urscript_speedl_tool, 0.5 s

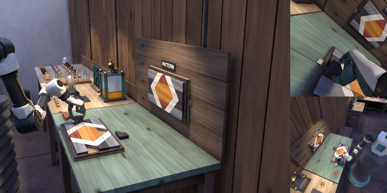R -386 555 1566, 3 100 1, 92 -4 38, 29, tips 15 16 124, 15 75 125, 7 45 63, -10 42 56, -22 41 51. Base. Camera 622, 0 27 96, 100 1 0

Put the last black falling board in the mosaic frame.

speedl(in_tool([0.000, 0.003, 0.002, 0.00, 0.00, 0.00]), a=5)
rq_move(219)
set_thumb([0.000, 0.000, 0.000])
set_index([0.000, 0.000, 0.000])
set_middle([0.000, 0.000, 0.000])
set_ring([0.000, 0.000, 0.000])
set_little([0.000, 0.000, 0.000])
set_base([-0.004, 0.010, 0.044])
